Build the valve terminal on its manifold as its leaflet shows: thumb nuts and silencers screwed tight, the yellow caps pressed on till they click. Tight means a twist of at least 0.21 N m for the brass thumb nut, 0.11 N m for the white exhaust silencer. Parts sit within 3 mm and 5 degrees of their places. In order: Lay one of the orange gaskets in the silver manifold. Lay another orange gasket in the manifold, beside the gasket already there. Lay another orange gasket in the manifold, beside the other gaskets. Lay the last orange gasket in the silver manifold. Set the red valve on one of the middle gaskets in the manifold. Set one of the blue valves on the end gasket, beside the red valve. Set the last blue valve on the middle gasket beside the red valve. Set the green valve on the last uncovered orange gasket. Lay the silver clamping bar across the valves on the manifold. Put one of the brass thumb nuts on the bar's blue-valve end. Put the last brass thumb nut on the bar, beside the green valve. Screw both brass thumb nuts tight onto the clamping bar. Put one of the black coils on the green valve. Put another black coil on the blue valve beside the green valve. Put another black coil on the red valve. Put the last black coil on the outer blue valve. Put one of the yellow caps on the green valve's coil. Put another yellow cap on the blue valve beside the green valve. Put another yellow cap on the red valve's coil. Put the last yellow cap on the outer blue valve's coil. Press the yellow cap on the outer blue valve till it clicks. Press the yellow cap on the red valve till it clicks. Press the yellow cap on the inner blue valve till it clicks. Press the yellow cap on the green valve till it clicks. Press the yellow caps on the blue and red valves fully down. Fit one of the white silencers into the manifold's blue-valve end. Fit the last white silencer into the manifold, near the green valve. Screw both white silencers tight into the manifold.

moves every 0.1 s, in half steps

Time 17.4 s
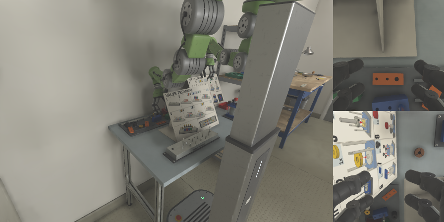C523 R587567585500600500562500421044t518469646i518530646m482530646r482470646e600521510 L501611505525591467421500439066t518541647i518459647m482459647r482541647e513545453

hold
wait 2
Le497486500
hold
hold
L498502496
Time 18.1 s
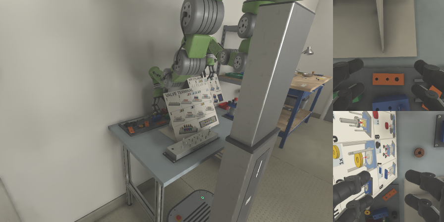C523 R587567585500600500562500421044t518469646i518530646m482530646r482470646e600521510 L501611505525591468421500439066t518541647i518459647m482459647r482541647e513544453

L498530496501498498500
L498558496
L500572497
L500570497502498501500
L500556497
